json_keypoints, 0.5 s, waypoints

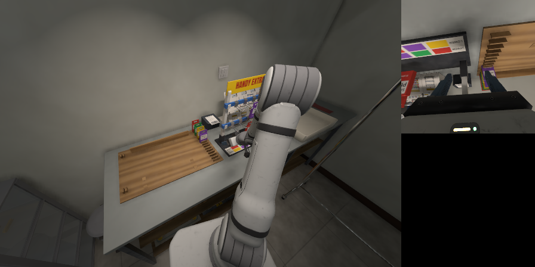R 544 -193 119, 67 15 -73, -20 98 2, 78. Base. Head -14 41. Camera 5 130 715, 73 -18 -66, -24 -97 0
{"arm": {"points": [464.0, -211.4, 207.0, 553.7, -240.9, 118.3, 534.0, -145.2, 120.3]}, "base": [0.0, 0.0, 0.000], "head": [-0.247, 0.721]}

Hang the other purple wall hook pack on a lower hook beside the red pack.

{"arm": {"points": [548.7, -98.3, 192.5, 641.8, -128.0, 107.4, 621.3, -32.4, 107.8]}, "base": [0.2, 0.0, 0.000], "head": [-0.248, 0.721]}
